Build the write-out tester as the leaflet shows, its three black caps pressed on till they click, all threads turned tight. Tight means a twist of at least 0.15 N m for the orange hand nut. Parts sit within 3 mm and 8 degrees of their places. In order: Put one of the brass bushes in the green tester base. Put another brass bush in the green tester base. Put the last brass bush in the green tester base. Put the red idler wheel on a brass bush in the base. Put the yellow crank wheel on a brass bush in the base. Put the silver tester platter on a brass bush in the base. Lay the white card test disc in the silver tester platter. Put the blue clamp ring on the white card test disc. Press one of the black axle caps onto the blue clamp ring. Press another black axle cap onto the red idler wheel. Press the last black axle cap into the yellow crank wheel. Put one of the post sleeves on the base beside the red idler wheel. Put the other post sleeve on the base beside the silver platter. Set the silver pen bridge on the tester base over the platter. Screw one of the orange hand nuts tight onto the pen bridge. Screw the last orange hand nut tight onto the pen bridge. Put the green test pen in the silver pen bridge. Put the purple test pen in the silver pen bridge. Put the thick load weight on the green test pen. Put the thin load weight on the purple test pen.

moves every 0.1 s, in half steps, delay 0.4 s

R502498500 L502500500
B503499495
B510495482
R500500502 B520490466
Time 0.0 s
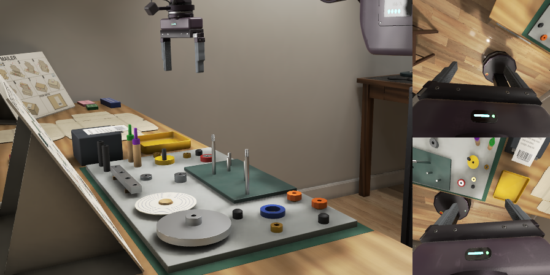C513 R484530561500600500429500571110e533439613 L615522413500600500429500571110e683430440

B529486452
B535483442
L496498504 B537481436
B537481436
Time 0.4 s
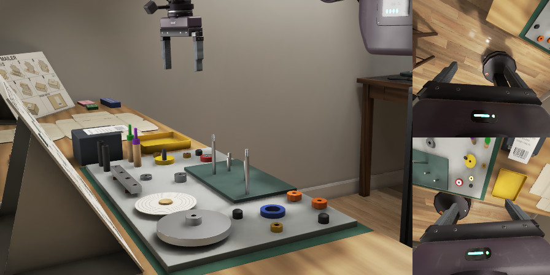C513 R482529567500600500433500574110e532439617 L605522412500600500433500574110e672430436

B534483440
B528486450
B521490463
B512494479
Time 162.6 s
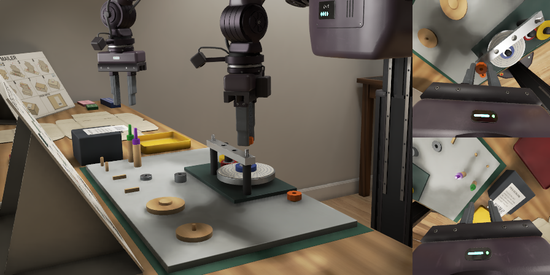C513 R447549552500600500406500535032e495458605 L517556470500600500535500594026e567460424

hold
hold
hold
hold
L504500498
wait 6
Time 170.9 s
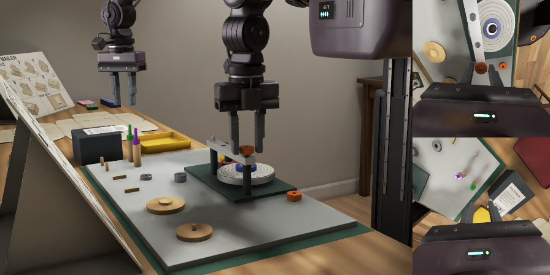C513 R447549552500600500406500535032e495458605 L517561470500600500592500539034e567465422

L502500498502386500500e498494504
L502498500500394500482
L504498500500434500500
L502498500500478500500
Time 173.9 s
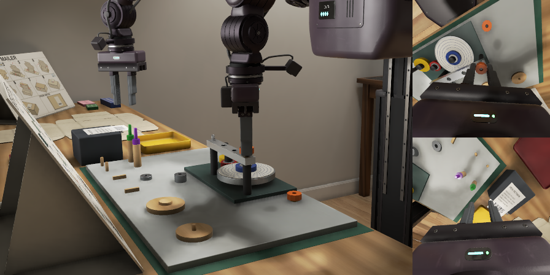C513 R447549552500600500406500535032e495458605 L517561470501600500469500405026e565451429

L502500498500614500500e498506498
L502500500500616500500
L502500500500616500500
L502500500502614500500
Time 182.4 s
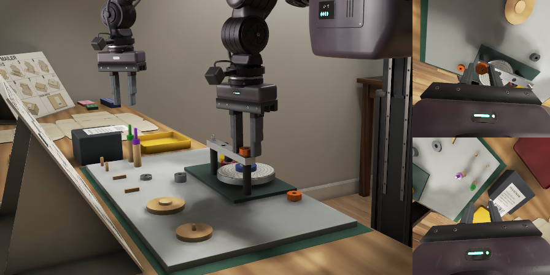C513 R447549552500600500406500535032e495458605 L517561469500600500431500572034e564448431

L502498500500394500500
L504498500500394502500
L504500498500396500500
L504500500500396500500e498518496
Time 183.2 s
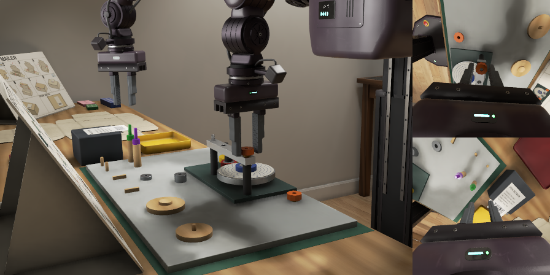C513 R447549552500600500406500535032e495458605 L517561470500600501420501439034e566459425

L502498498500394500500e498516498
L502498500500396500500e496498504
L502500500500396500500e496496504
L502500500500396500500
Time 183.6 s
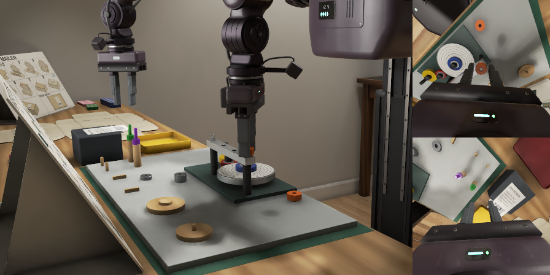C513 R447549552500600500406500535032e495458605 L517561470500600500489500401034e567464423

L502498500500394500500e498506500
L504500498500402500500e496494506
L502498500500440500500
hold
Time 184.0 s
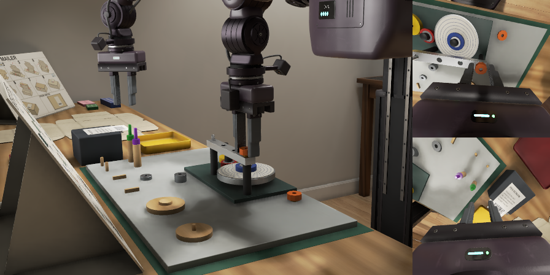C513 R447549552500600500406500535032e495458605 L517561470500600500565500424034e567465422

L502498500500498500500
L502500500500500500482
hold
hold
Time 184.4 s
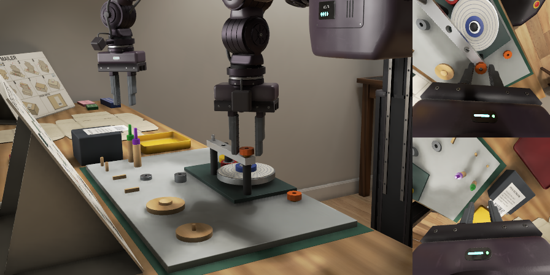C513 R447549552500600500406500535032e495458605 L517561470500600500596500471034e567464423

hold
hold
hold
hold
hold
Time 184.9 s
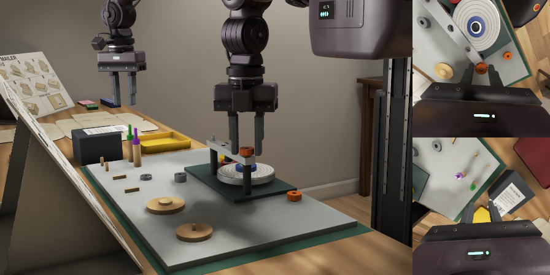C513 R447549552500600500406500535032e495458605 L517561470500600500596500472027e567464423

L504498500500546500500
L504498500500590500500
L504498500500604500500e495480508
L504498500500604500500
L504498500500604500500
L504498500500606502500e495476512
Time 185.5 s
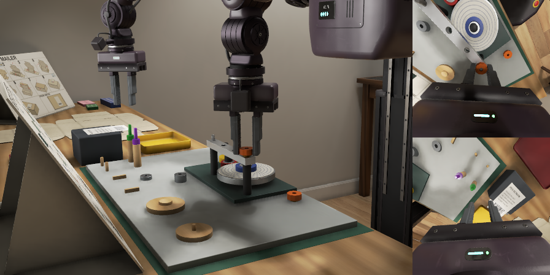C513 R447549552500600500406500535032e495458605 L517561470500600500591500458026e567464423

L504498500500606502500
L504498500500604500500
L504498498500604500500
L504498498500606500500e493476516
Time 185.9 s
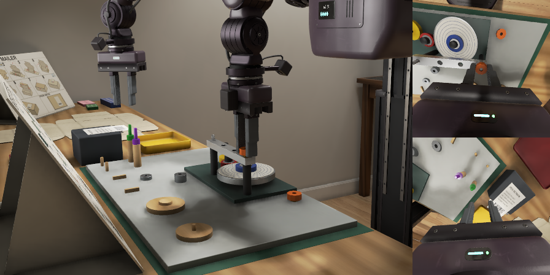C513 R447549552500600500406500535032e495458605 L517562470500600500523500403026e566458425

L504498498500606500500
L502498498500604500500e496496506
L502498498500604500500
L502498498500606500500e498506498
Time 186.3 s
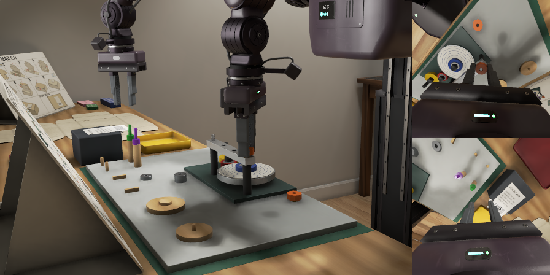C513 R447549552500600500406500535032e495458605 L517562470500600500445500417026e565453428

L502498498500606500500
L502498498500600500510
L502498500500564500507
L504498502500524500500
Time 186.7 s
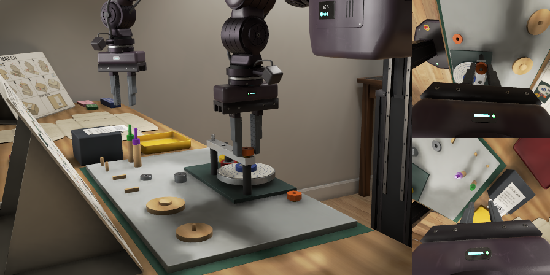C513 R447549552500600500406500535032e495458605 L517562470500600500402500482026e565452428

hold
hold
L502500498
hold
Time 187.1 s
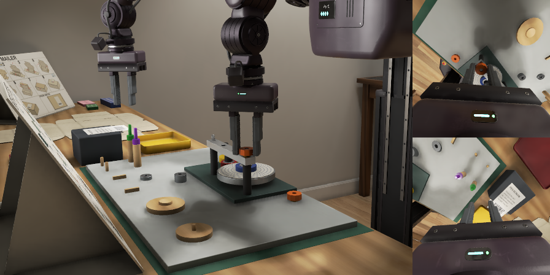C513 R447549552500600500406500535032e495458605 L517562469500600500407500536034e565450430

hold
hold
hold
hold
L502480500
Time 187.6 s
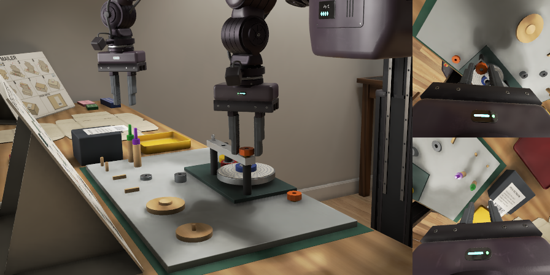C513 R447549552500600500406500535032e495458605 L517562470500600500408500539034e565450430

L506464498500494500508
L514468497500476500500
L524480498500458500500
L534492494500436500500
L543502491500418500500
L547512491500412500500e526520474
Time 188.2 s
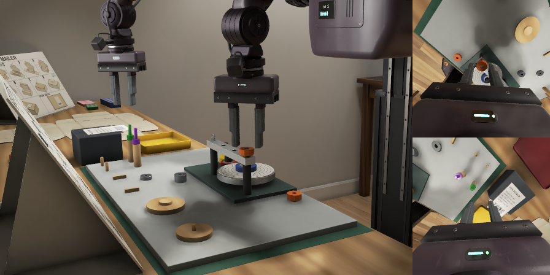C513 R447549552500600500406500535032e495458605 L517557469500600500406500534034e566448429

L547522491500410500500e524526474
L547540493500410500500e516536477
L547560493500412500500e510550477
L541570493500420500500e510570475
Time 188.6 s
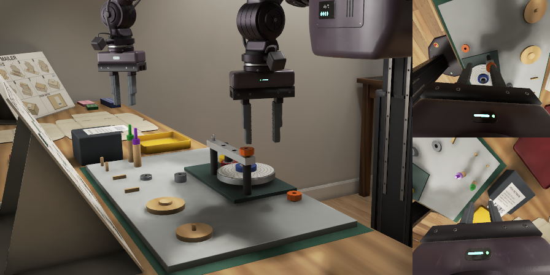C513 R447549552500600500406500535032e495458605 L525556468501600500402500482042e572450424

L534570494500434500500e507570480
L522556496500460502500
L510536499500486502500
L504516500
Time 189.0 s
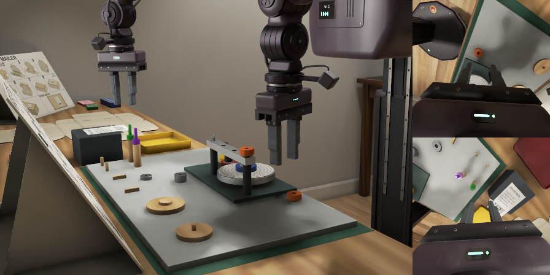C513 R447549552500600500406500535032e495458605 L536569466501600500441501420042e577462417

L502504502500500500500
hold
hold
hold
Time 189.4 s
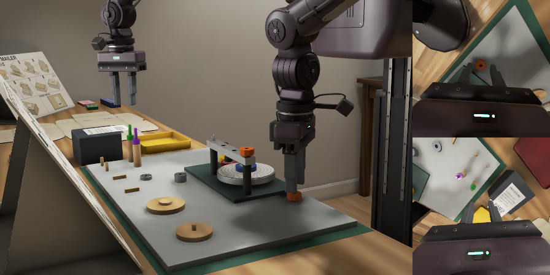C513 R447549551500600500406500535032e495458605 L539578465500600500456500410042e577469416

L500508500
L500520502
L502522502
L502518500e492520503
L502510500e496516502
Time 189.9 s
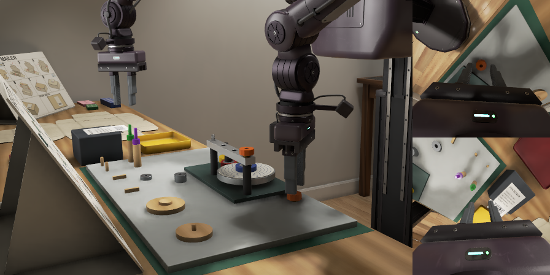C513 R447549552500600500406500535032e495458605 L539578466500600500456500410042e577470416

Le500506500
hold
L502498500500500500473
hold
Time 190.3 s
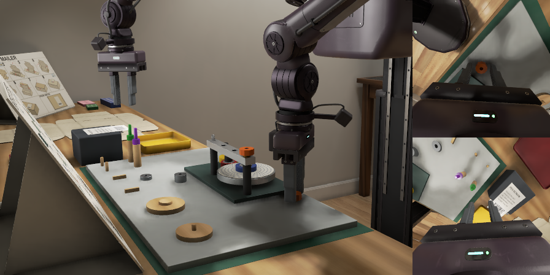C513 R447549552500600500406500535032e495458605 L538583466500600500456500410042e576473416

hold
hold
hold
hold
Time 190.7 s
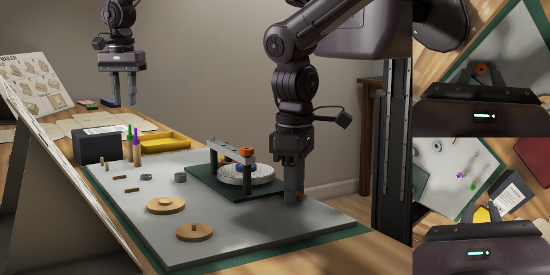C513 R447549552500600500406500535032e495459605 L538583466500600500456500410042e576473416

hold
hold
L498478504500496500500
L491456509500492500500
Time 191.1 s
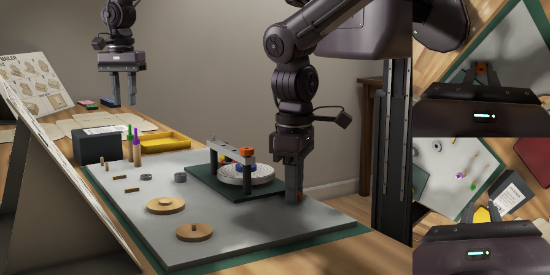C513 R447549552500600500406500535032e495459605 L538583466500600500456500410026e576473416

L478444523500482500500
L467442536498470500500
L461442543498466500500
L457442543500466500500
L459448543500466500500
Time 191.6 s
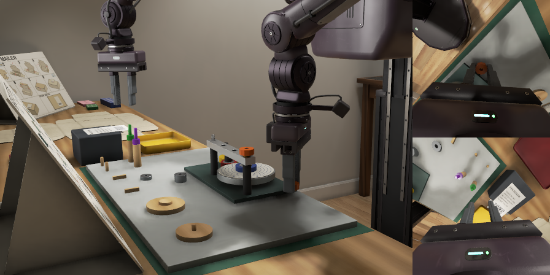C513 R447549551500600500406500535032e495459605 L536575468500600501463501407026e575470417

L461456543500466500500e455470541
L461468541500466500500e457464543
L459478541500466500500e459482541
L459482543502466500500e461490543
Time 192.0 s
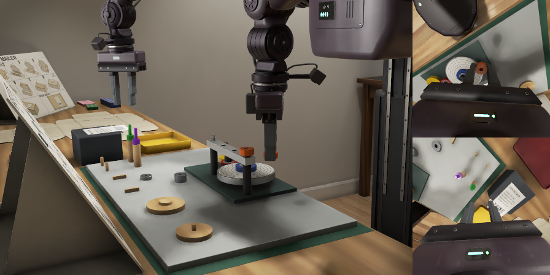C513 R447549552500600500406500535032e495459605 L526563478500600500489500401026e566465423

L459482543502466502500e465478548
L459482541500466502500e465484548
L461482539500466500500
L461482541500466500500
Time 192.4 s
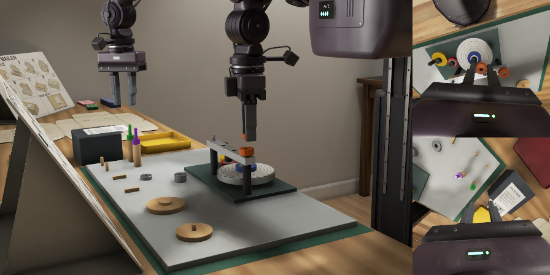C513 R447549552500600500406500535032e495458605 L518558486501600500513500401026e559461430

L463486539500468502500e470494550
L470492532500472502500e476486548
L476500524500480502500e481496537
L487514515502488500500
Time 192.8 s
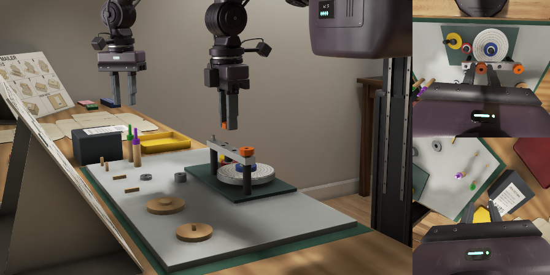C513 R447549552500600500406500535032e495458605 L508554496501600500538500408026e552458440

L498526504
L502518498
hold
hold
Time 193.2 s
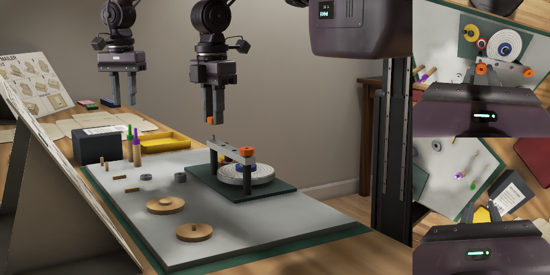C513 R447549552500600500406500535032e495458605 L501554503500600500556500417026e546457450

hold
hold
hold
hold
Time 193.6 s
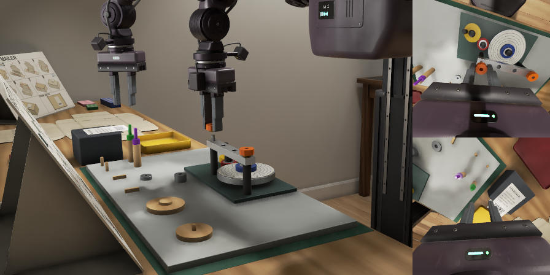C513 R447549552500600500406500535032e495458605 L501556503500600500556500417026e546459450

hold
L502500500
hold
hold
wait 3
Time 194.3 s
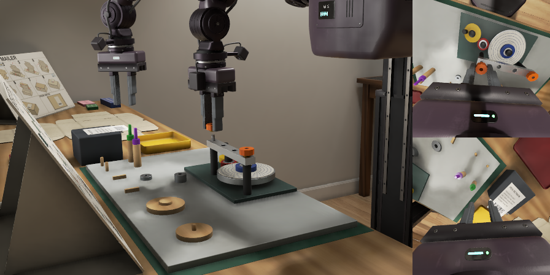C513 R447549552500600500406500535032e495458605 L501557503500600500556500417026e545459450

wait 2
L504500498
L504504498
L502508498
L502510498
L502510498
L502510500
L504510500
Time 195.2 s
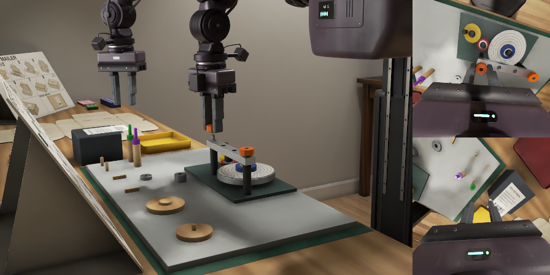C513 R447549552500600500406500535032e495458605 L501558503500600500556500417026e545459450

L504510498
L502506498
L502498498
hold
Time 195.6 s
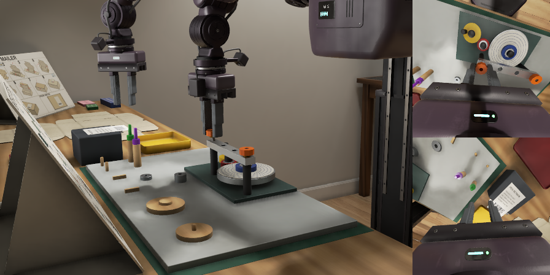C513 R447549552500600500406500535032e495458605 L501560503500600500556500417026e545461451

hold
hold
hold
hold
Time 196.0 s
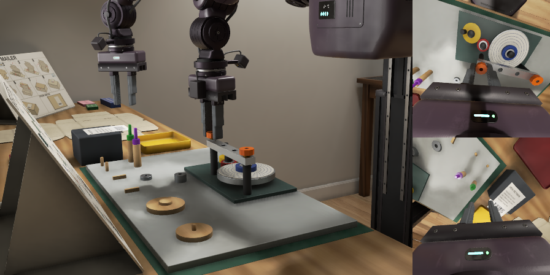C513 R447549552500600500406500535032e495458605 L501561503500600500556500417026e545461451

L502498500500548500500
L502498500500598502500
L502498500500614502500
L502498498500616500500e500466524
L502498498500616502500
L502498498500616502500
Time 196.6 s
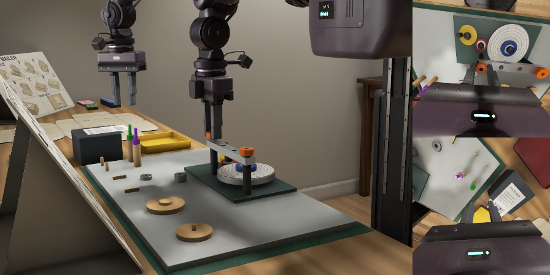C513 R447549552500600500406500535032e495458605 L501561503500600500533500405026e545460451

L502498498500616500500
L502498498500616502500
L502498498500616502500e504466534
L502498498500614500500
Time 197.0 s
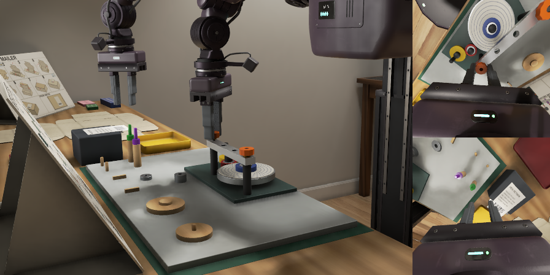C513 R447549552500600500406500535032e495458605 L501561503500600500437500422026e546451456

L502498498500614502500e502478528
L502498498500616502500e501488520
L502498498500616502500
L502498498500608502510
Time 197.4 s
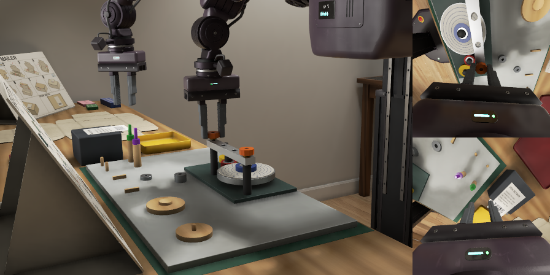C513 R447549552500600500406500535032e495458605 L501561503500600500401500489026e546445461

L500498498500566502508
hold
L500498498500502502500
hold
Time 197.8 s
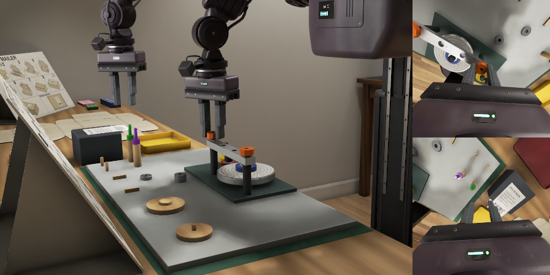C513 R447549552500600500406500535032e495458605 L502561503500600500429500570026e547440467

L504500500500500500500
hold
hold
L504498500
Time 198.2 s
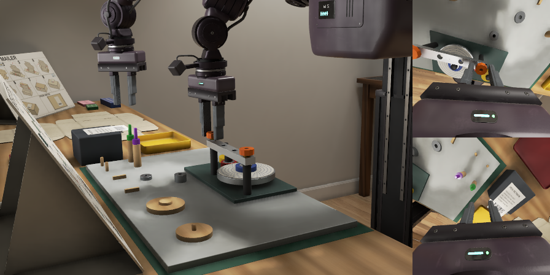C513 R447549552500600500406500535032e495458605 L501561503500600500443500582034e548438470

hold
hold
L502498500500452500500
L502498500500402500500e487542453
L502500498500388500500
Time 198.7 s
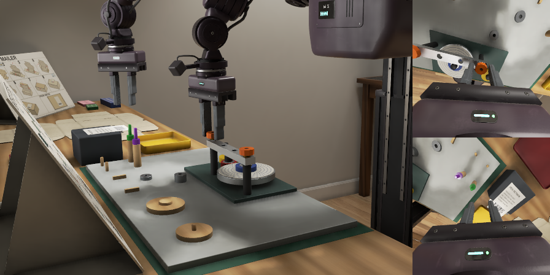C513 R447549552500600500406500535032e495458605 L501561503500600500443500582034e548438470

L502500496500388500500
L502498498500388500500
L504498500500388500500
L504500500500388500500
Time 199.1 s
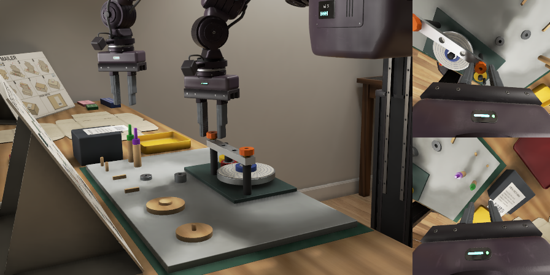C513 R447549552500600500406500535032e495458605 L501561503500600500407500537034e546444462

L502500498500388500500
L502500498500388500500
L504500500500388500500
L504498500500388500500e497530490
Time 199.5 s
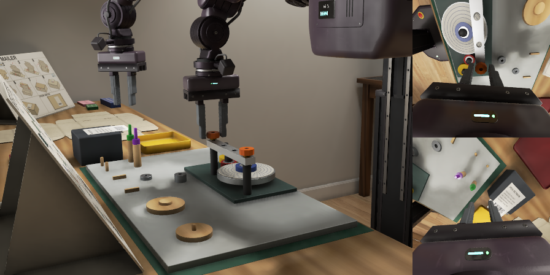C513 R447549552500600500406500535032e495458605 L501561503500600500412500453034e545452456

L502498500500388500500e498518494
L502498498500386500500
L502500498498386500500
L504500498498388500500e496522498
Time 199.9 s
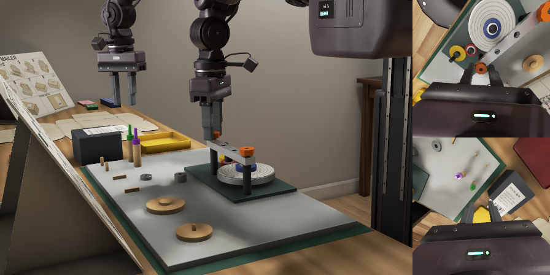C513 R447549552500600500406500535032e495458605 L501561503500600500469501405034e545458452

L504498500500388500500e498498506
L504498500500388500500e498502504
L502498500500388500500e498500504
L502500498500388500500e498502504
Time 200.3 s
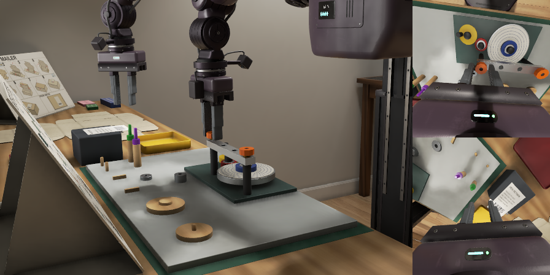C513 R447549552500600500406500535032e495458605 L501561503500600500562500421034e545464449

L502500500500388500500e500500500
L504498500500388500500e500500500
L504498500500388500500e498502504
L502498500500388500500e498504502
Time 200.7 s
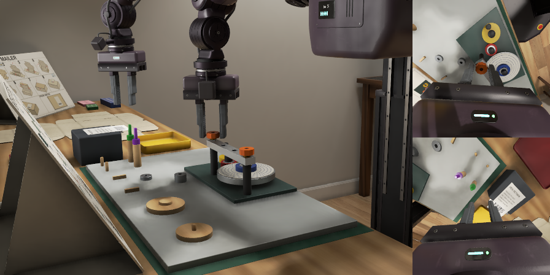C513 R447549552500600500406500535032e495458605 L501561503500600500599500486034e545464450

L502498498500394500482e498502504
L502500498500434500500
hold
hold
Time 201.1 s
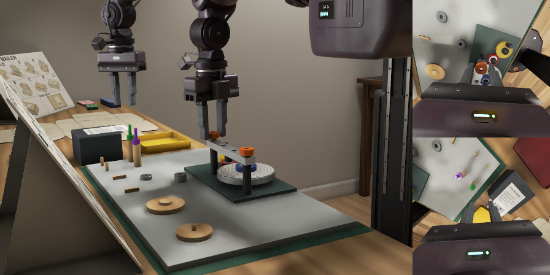C513 R447549552500600500406500535032e495458605 L501561503500600500567500574034e544464450

L502498498
hold
hold
L502498498500548502500
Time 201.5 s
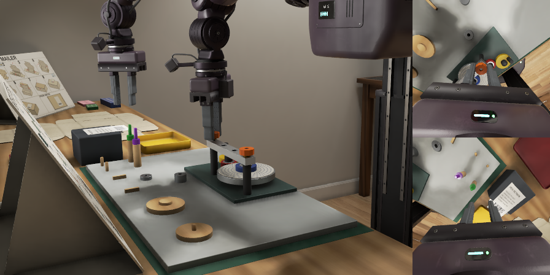C513 R447549552500600500406500535032e495458605 L501561503501600500543500590026e544464450

L502498498500596502500e501472510
L502498498500612500500
L502498498500614500500
L502498498500614500500e501468520
L502498498500614500500
L502498498500612500500e502466524
